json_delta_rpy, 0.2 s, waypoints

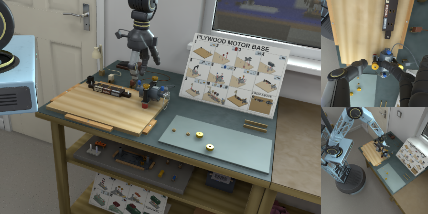R 537 289 154, 0 -1 -100, 65 76 -1, 37, tips 0 -31 176, 30 124 158, 0 29 178, -30 124 157. Base. Camera 206 -774 615, 33 81 -48, 94 -33 8

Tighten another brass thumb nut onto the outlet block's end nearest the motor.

{"arm": {"position": {"x": 53.5, "y": -84.9, "z": -18.7}, "rotation": {"roll": 0.3, "pitch": -0.4, "yaw": -1.5}, "grip": 0.25, "thumb": {"thumb_x": 0.0, "thumb_y": -0.6, "thumb_z": 0.3}, "index": {"index_x": 0.0, "index_y": 1.4, "index_z": -0.6}, "middle": {"middle_x": 0.0, "middle_y": 0.6, "middle_z": 0.4}, "ring": {"ring_x": 0.0, "ring_y": 1.8, "ring_z": -1.1}}}
